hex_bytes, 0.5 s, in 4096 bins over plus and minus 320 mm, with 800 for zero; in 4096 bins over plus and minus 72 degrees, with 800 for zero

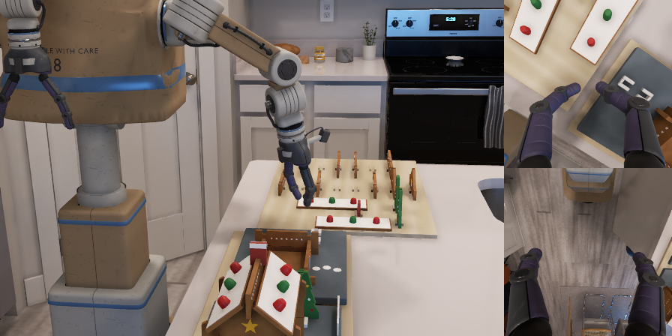R -440 314 1311, 0 100 0, 99 0 -13, 126, tips 0 -74 146, 0 74 147. L 100 515 1397, 16 97 18, 46 9 -88, 21, tips 0 19 146, 0 -18 146. Base. Camera 604, -1 30 95, 100 2 0

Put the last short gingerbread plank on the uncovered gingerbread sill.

8007FE8008008008000008008008008008008009C64648DC9288F44B1D50800800800800800800800800800
